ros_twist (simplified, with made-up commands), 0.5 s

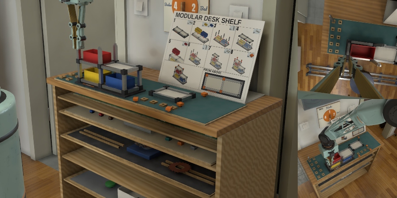R 696 397 175, 0 0 -100, 0 -100 0, 10. Camera -450 -1080 558, 69 65 -32, 69 -73 -1

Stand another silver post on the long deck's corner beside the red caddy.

twist: {linear: {x: 0.000, y: 0.000, z: -0.001}, angular: {x: 0.00, y: 0.00, z: 0.00}}
gripper: {position: 0.026}
